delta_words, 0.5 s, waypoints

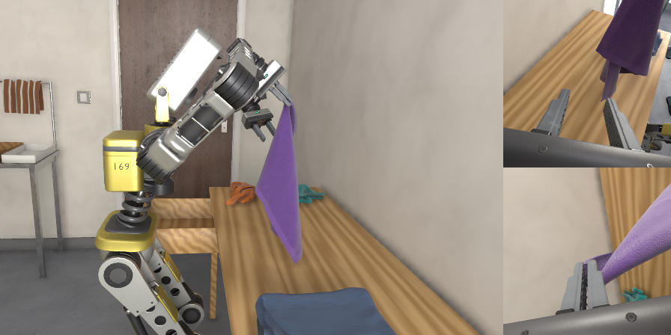R 117 77 1177, 75 66 12, -65 75 -10, 4. L 76 226 1405, 48 59 -65, -86 16 -49, 44. Base. Camera 1363, 1 24 97, 100 -5 0

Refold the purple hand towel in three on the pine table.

R up 7 away 1 tipright 1 close 1 L right 2 down 22 near 5 tipnear 15 tipleft 2 B500500500
